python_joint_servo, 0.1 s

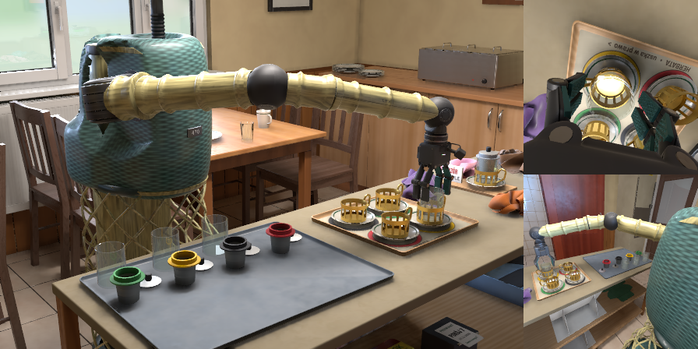R joints 100 -13 66 48 -65 -78 66, 855 300 98, 0 -1 -100, -17 -99 1, 86. Torso joints 620. Base. Camera 1636 -1311 669, -63 72 -29, 75 66 -1
arm.servo_j([1.739, -0.226, 1.154, 0.837, -1.139, -1.363, 1.153])
arm.gripper.move(0.086)
torso.move(0.620)
base.move(0.000, 0.000, 0.000)

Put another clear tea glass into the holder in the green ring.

arm.servo_j([1.742, -0.227, 1.155, 0.837, -1.137, -1.364, 1.153])
